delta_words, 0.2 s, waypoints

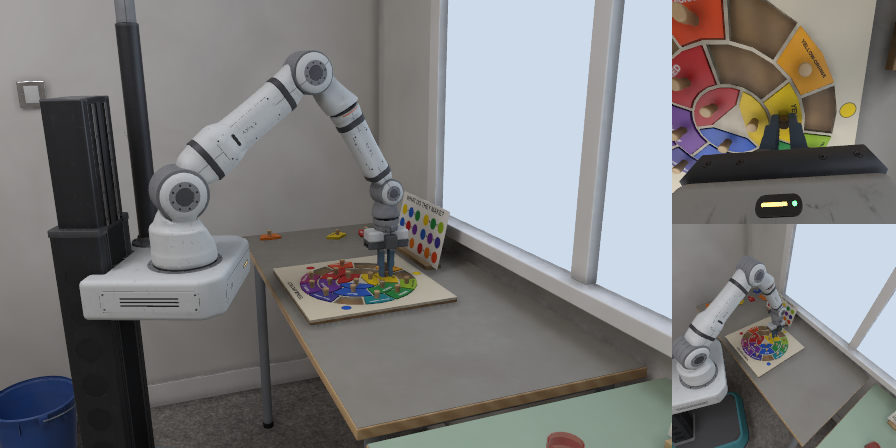R 123 543 1497, -1 100 0, 96 1 28, 13. Base. Camera 575, -1 26 97, 100 2 0

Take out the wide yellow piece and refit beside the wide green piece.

R down 1 tipaway 0 open 17
